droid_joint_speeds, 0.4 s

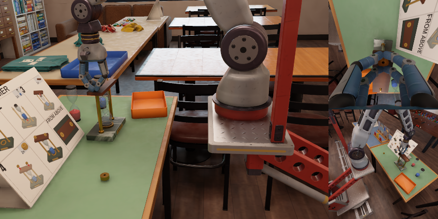R joints 10 26 115 0 39 -13, 742 -85 985, 1 0 -100, 100 4 1, 0, tips 19 -6 146, 18 7 146, -18 4 145, -18 -3 146. Torso joints 459. Base. Camera 369 939 1337, 12 -91 -39, -99 -12 -3

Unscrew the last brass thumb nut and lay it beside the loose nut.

[0.00, 0.00, -0.01, -0.01, 0.02, -2.24, 1.00, 0.000, 0.000, 0.000, 0.000, 0.000, 0.000, 0.000, 0.000, 0.000, 0.000, 0.000, 0.000, 0.000, 0.000, 0.000, 0.000]
